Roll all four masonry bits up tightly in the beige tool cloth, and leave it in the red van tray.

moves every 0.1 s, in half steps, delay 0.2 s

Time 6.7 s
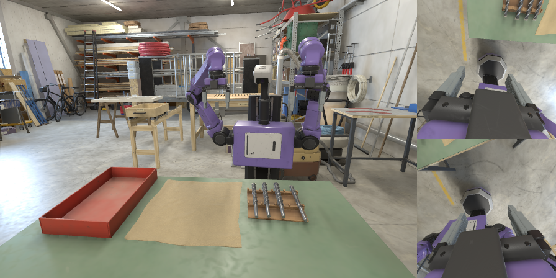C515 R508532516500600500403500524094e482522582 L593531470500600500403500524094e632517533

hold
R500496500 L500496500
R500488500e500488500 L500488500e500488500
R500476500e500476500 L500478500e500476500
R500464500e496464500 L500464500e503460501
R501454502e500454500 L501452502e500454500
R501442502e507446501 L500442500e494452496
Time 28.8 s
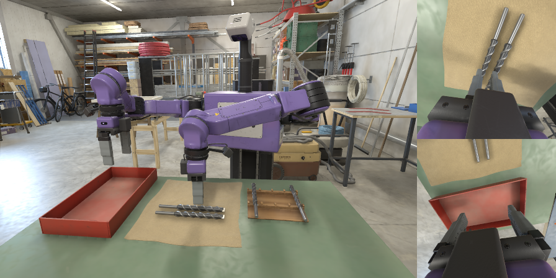C515 R429556415500600500484500401094e420527494 L492582399500600500496500600021e572514414

L630494524502434499500e618456507
L628496525502434499500e616462516
L628498525502434499500e618470524
L628498525502434499500e618478531
L631498526503436498500e620486539
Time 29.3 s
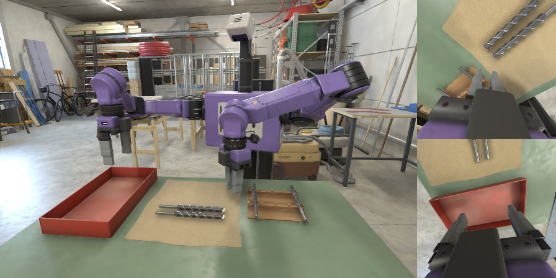C515 R430556415500600500484500401094e420527494 L519579404499600499447500585021e597502415

L630496524503436498500e619496546
L628498525501436497500e620508552
L626498526501436497500e620522559
L621498524501438497500e617538563
L600498520502448499500
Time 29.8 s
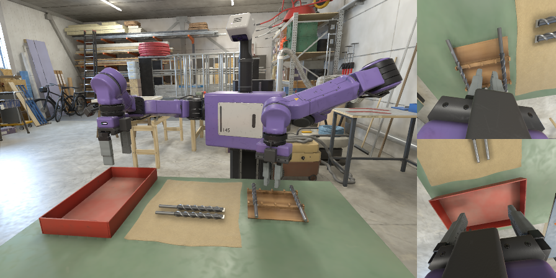C515 R430556415500600500484500401094e420527494 L549578410499600499412500547021e626500424

L573500517502462499500
L540502510503478496500
hold
L503500501501498497500
hold
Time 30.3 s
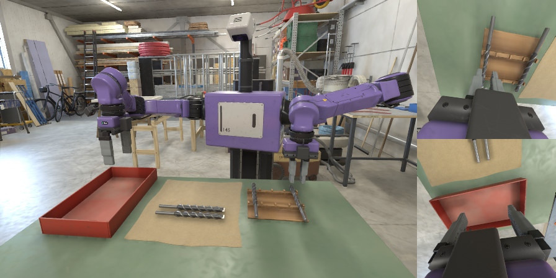C515 R430556415500600500484500401094e420526494 L567578413499600500401499517021e647510436

L503500501
hold
L501504502
L502528503
L504554507
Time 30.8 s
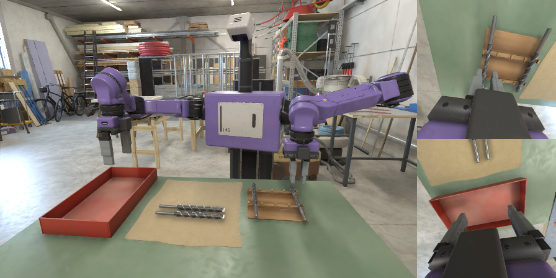C515 R430556415500600500484500401094e419526494 L567578413500600500401500516021e647510436

L504568507500498500500
L502564503
L501550502
L501534502e498514492
L500518500e500512496
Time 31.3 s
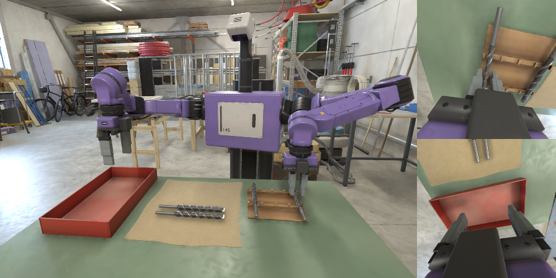C515 R430556415500600500484500401094e419526494 L568590414500600500401500516021e646512434

hold
hold
L500498500500500500479
hold
hold
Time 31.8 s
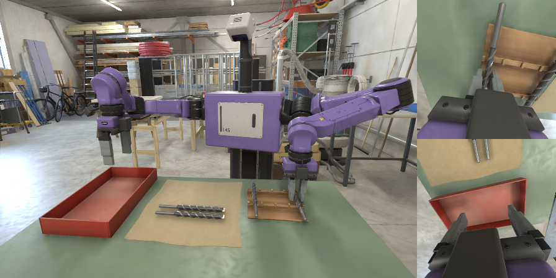C515 R430556415500600500484500401094e420527494 L568594414500600500401500516021e646514433

hold
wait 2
L500474500
L496448500500504500500
L478424494500520500500
L455420489500538500500
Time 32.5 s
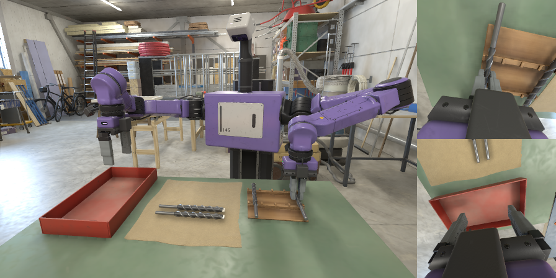C515 R430556415500600500484500401094e420527494 L568591414500600500401500516013e646513433

L420442476499554498500e420438460
L388472466500560500500
L369496461500564500500
L361500460501564502500
L362500462499564503500e373502445
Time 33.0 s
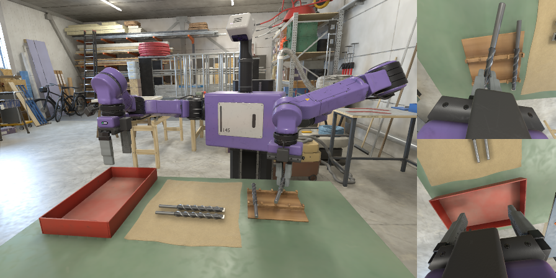C515 R430556415500600500484500401094e420527494 L552578410501600500413501549013e634502428

L365500463500564504500
L366500460500564504500
L365500458499564503500
L363500459497564504500e375542480
L364502461497564504500e377552488
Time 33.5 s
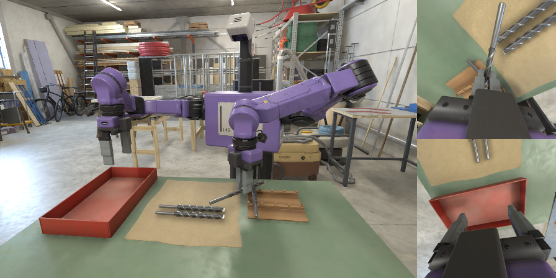C515 R430556415500600500484500401094e419526494 L521579401501600501448499586013e603501416

L369508461499564503500e374560499
L377518463498562501500e373562511
L409546473497556502500e405566509
L447574483497548502500
L481582490497532504500
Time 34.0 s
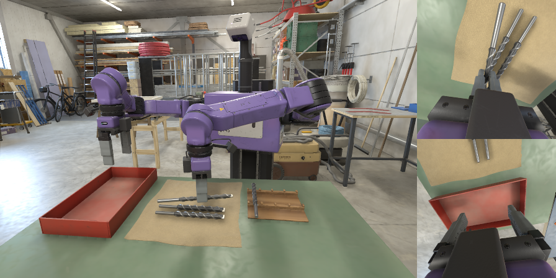C515 R430556415500600500484500401094e420527494 L490580392501600501497499600013e573513415

L497570495
L503550496498504501500
L502532499
L502516499
hold
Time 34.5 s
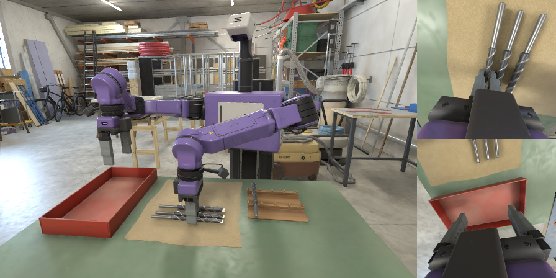C515 R430556415500600500484500401094e420526494 L486596391500600500516500599013e565524415

hold
hold
hold
L500500500500500500510
L500500500500500500504
hold
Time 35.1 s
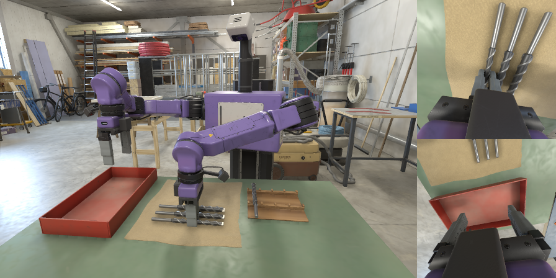C515 R430556415500600500484500401094e420526494 L486597391500600500516500599013e565524415

hold
L500496500
L500474500500496500500
L501448502500490500500e507478501
L505426502500472500500
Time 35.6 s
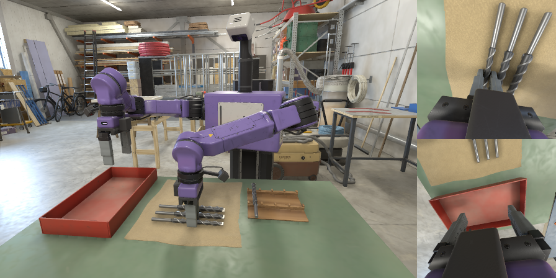C515 R430556415500600500484500401094e420526494 L486597391500600500515500599017e565524415

L513420507500454500506
L532430517500440500500
L555450529500436500500
L573472537502436499500e575444495
L582486541502436499500e581450498
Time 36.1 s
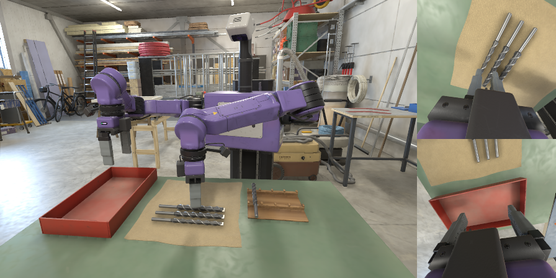C515 R429556415500600500484500401094e420526494 L490581393500600499485501599023e568515416

L583496543502434499500e579456502
L583498543502434499500
L583498543502434499500
L583496543502436499500
L583496543502436499500
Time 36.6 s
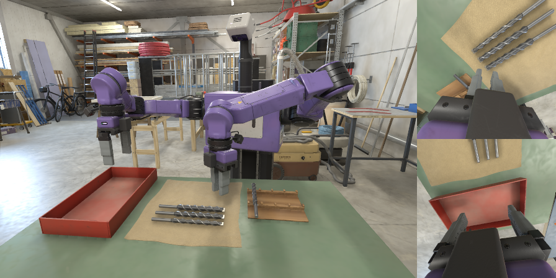C515 R430556415500600500484500401094e420527494 L508579402500600499437500578023e586502416

L583498543502436499500e569464526
L581498542502436499500e570470527
L577498540502438499500
L564498533502450499500
L549498526502462499500
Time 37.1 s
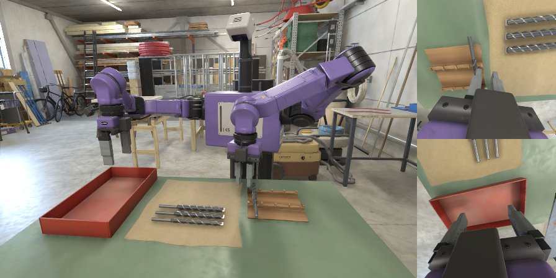C515 R430556415500600500484500401094e420526494 L527578411500600499407500537023e603492421

L527500515502478499500
hold
L503500501
hold
hold
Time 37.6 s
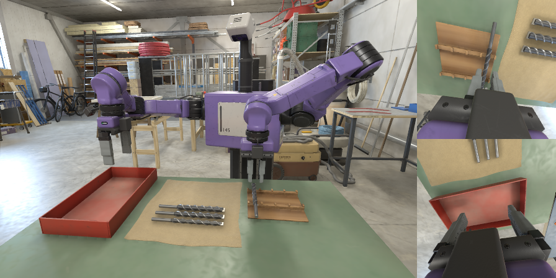C515 R430556415500600500484500401094e420527494 L535577416500600500401500515023e611489426

L502526512
L503552521e487514484
L504570523e481520478
L503568517e479520479
L501554511e482516485
L500536504e487512489
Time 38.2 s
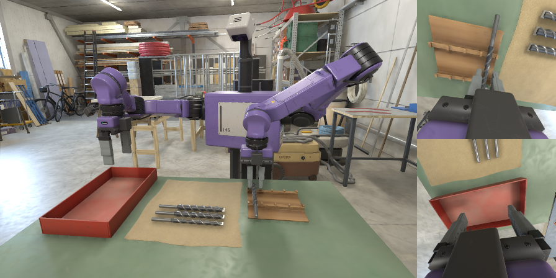C515 R430556415500600500484500401094e419526494 L536585418500600500401500516023e609490424

L500516500e494508494
hold
hold
L500500500500500500477
hold
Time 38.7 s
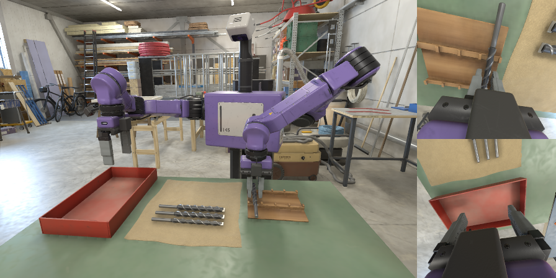C515 R430556415500600500484500401094e420526494 L536593420500600500401500516023e607493422

hold
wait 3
L500474500
L497448499500502500500
L487428493500520500500e519486514
L474426482500540500500e507498505
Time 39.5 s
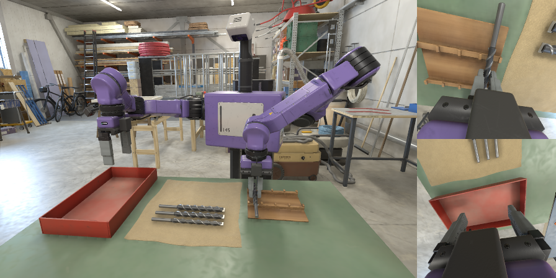C515 R430556415500600500484500401094e420527494 L536592420500600500401500516015e607492422

L451448465500554500500e479512487
L431472449500560500500e450524473
L417494441500562500500
L415498437498562501500
L415500437498562501500
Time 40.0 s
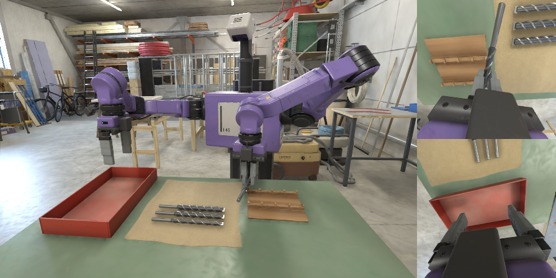C515 R430556415500600500484500401094e420526494 L528579414500600501410500545015e605493422

L415498437498564501500e426548474
L413500438499564503500
L413500438499564503500
L415500437498562501500
L415502437498562501500
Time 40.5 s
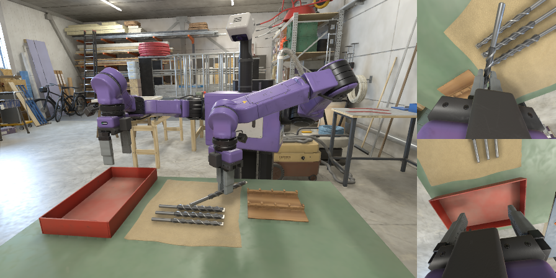C515 R430556415500600500484500401094e420526494 L508578400501600501444500583015e587503415

L417510441497564502500e407566506
L424524446497562504500
L446548461498558501500
L471566477498550501500
L489572492498534501500
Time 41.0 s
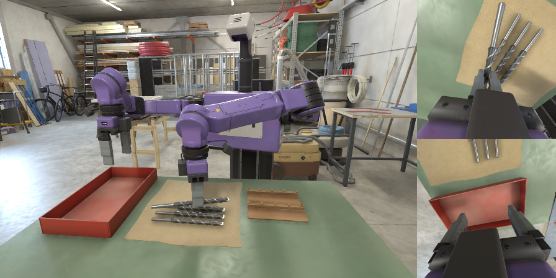C515 R430556415500600500484500401094e420527494 L489580386500600501491499600015e566516416

L499564498
L504546511
L505526525
L505510534
L505502538e518492492
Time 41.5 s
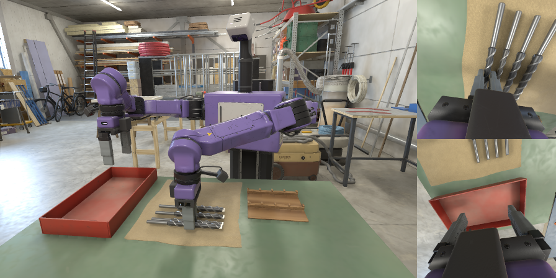C515 R430556415500600500484500401094e420527494 L485595384500600501515499599015e561526417

L507498537
L507498533
L505498522
L503498514
L501496506
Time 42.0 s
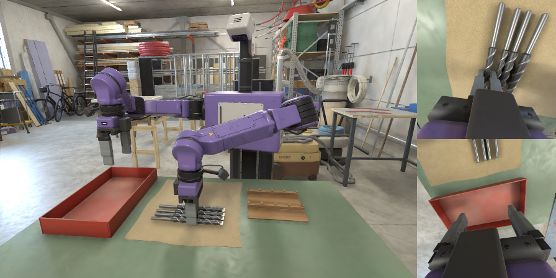C515 R430556415500600500484500401094e420527494 L486596392500600500515500599015e565524415

L500490500
L499474498
L501460506
L505464529
L509478552e519476497
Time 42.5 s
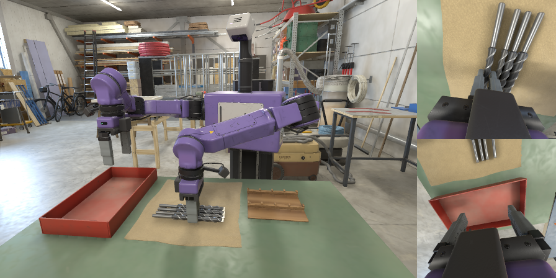C515 R430556415500600500484500401094e420527494 L487595393500600501515499599015e566522415

L510494563e520484496
L510502559
L506510540
L503514519
L500512504
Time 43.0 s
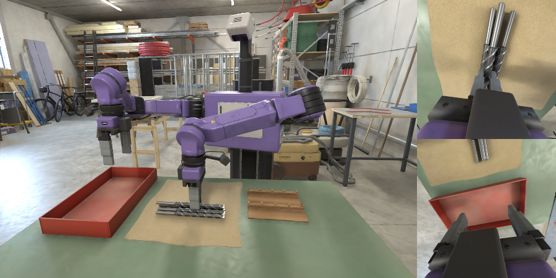C515 R430556415500600500484500401094e420527494 L488590403500600500515500599015e570517414

hold
hold
hold
R515512482500500500460 L501500502500500500510
R532526459500500500460 L501496502500500500504
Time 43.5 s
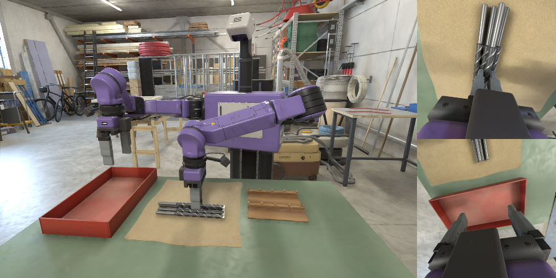C515 R430556415500600500484500401094e420527494 L488593405500600500515500599015e570517414

R553542434500500500460 L500478500
R561550420500500500482 L502460492500500500517
R568554417 L512452468
R568554417e572528424 L524460441
R569554414 L535482414
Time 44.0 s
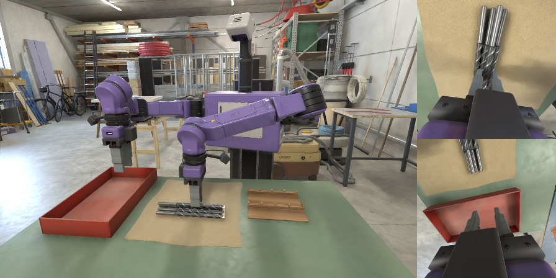C515 R437562405500600501484501401036e426528485 L488589405500600500515500599034e570515415

R569558414 L540502400
R563562419 L542514394
R555570431 L541516397e511532487
R536572453 L534514413
R518564474 L527512433
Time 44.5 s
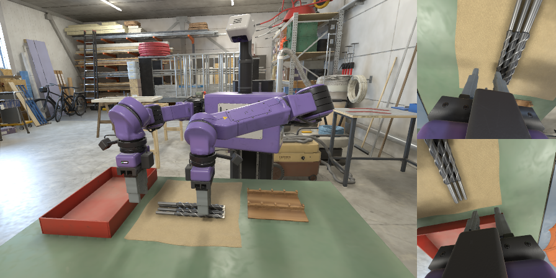C515 R453576386500600501484501401036e445533468 L496585387500600501515499599036e574517413

R504542491 L515508462
hold
R500502500
hold
hold
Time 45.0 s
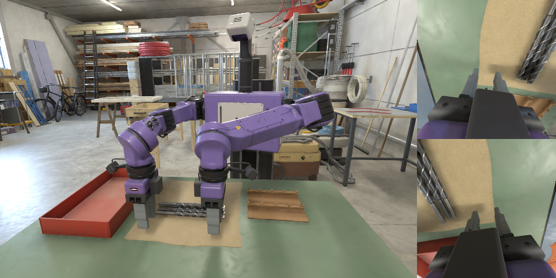C515 R457588379500600501484501401036e455536463 L501588373500600501515499599036e575522412

R498520497 L497520499
R499540494 L497540499
R501550493 L499550498
R499544494 L501544497
R500534496 L499532498
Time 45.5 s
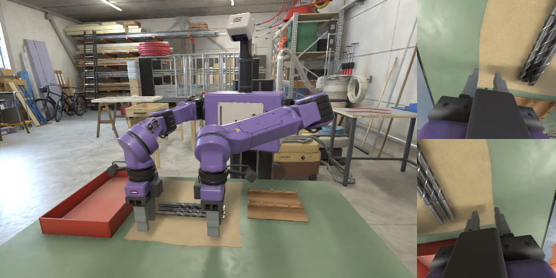C515 R457591379500600500484500401036e456538463 L501591373500600500515500599036e574523412

R500524500 L498524501
R499514503 L499512503
R500508504500500500492e490514506 L500506504500500500490
R499508507 L502506508500500500490
R501506511500500500490 L502506512500500500490
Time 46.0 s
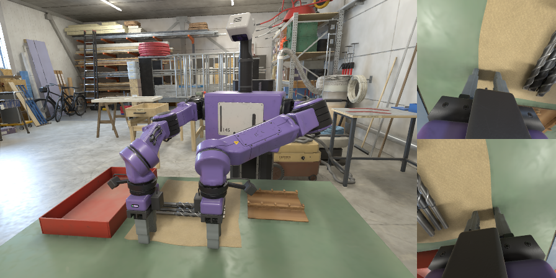C515 R457598378500600500484500401036e459540462 L501598373500600500515500599036e573526412

R501508513 L502506512
R501508513500500500492 L502506512502500499491
R501508513 L502506512e510508497
R500508512500500500495 L502506512502500499495e510504497
R500508509500500500495 L501506511502500499495
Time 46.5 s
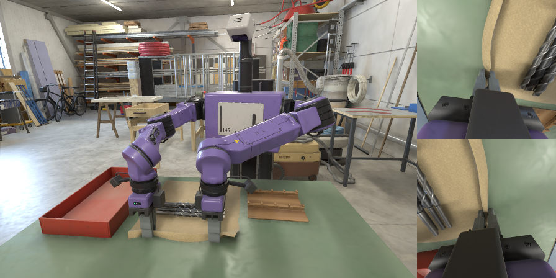C515 R458598381500600500485500401010e453542464 L501598375500600500515500599010e575525411

R499508507 L502506508
hold
hold
hold
hold
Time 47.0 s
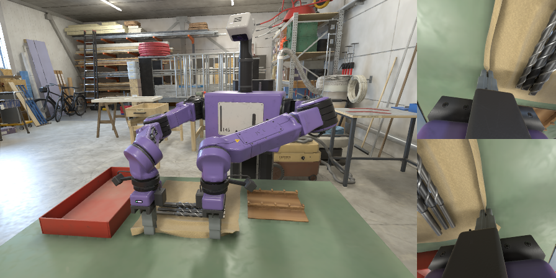C515 R458598383500600499485499401003e450543466 L502598377500600500515500599003e576525411

hold
R499480507 L501484506
R500454516 L503460514
R503430530e457478522 L504436528
R507424546e449478528 L506428540
R509430561e441482537 L509436554
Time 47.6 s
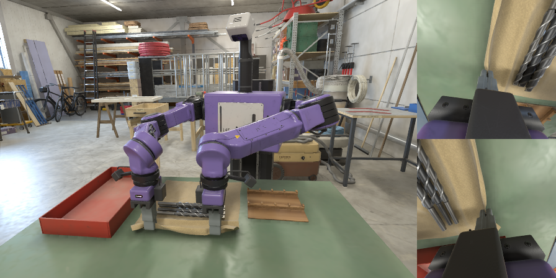C515 R458593384500600500485500401003e447541467 L502594378500600500515500599003e577523411

R510442572 L510448563500500500500
R512466583 L512464571
R513484589 L511480578e527474503
R513504585 L512500580e523486501
R510516577 L511514574
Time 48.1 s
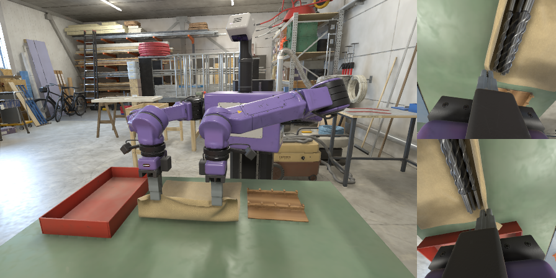C515 R461580399499600499485499401003e433537477 L504581392500600499515501599003e584513412

R509526561e468516541 L510524559
R507530546e478522530 L508528544
R505532534 L505530529
R504534523 L503530521
R503522514 L502520512
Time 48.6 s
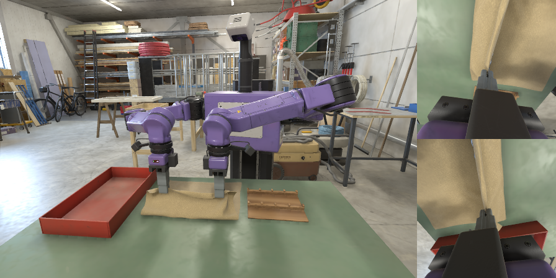C515 R463585414500600499485499401003e424539488 L506585406500600500515500599003e588511412

R501512506502500499514 L501510506500500500514
hold
hold
hold
R500500504 L500500504
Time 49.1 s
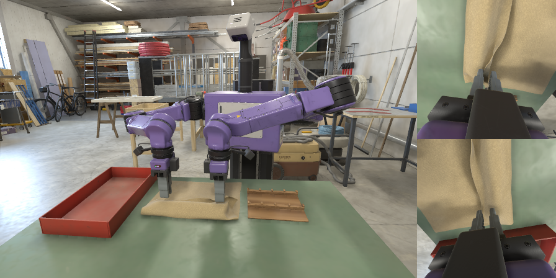C515 R463589417500600500484500401017e423541490 L506588408500600500515500599017e588512412

R503506521 L503508521
R505514543500500500519 L506514544500500500519
R511514565 L510514568e503496501
R512508580e471504550 L513506582e504490503
R516498594e469500560 L516498599e499482507
